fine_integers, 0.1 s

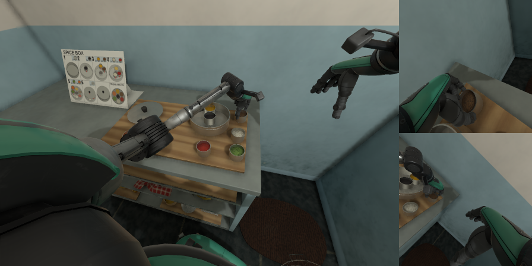R 581 -80 255, 0 0 -100, 91 42 0, 96, tips 15 -12 123, 21 106 124, 4 106 125, -13 107 122, -28 104 102. L 677 161 53, 0 0 -100, -98 19 0, 37, tips 15 -11 125, 15 -81 125, 6 -43 74, -10 -40 66, -21 -39 59. Base. Camera 114 42 505, 57 38 -73, 50 -86 -5
58080,-8007,25532,-16941,-26398,6,9600,1495,-1204,12306,2110,10565,12424,396,10633,12532,-1253,10669,12162,-2814,10436,10223,67696,16052,5330,-20048,24187,85,3654,1471,-1057,12477,1451,-8087,12528,617,-4336,7382,-998,-4023,6563,-2111,-3946,5915,0,0,0

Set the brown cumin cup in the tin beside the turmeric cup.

58069,-7997,25539,-16942,-26399,7,9600,1492,-1200,12307,2112,10562,12425,393,10631,12533,-1256,10666,12164,-2816,10434,10224,67689,16055,5330,-20049,24188,88,2066,1571,-1957,12377,1551,-7387,12528,617,-4334,7096,-999,-4022,6299,-2107,-3947,5635,3,0,0
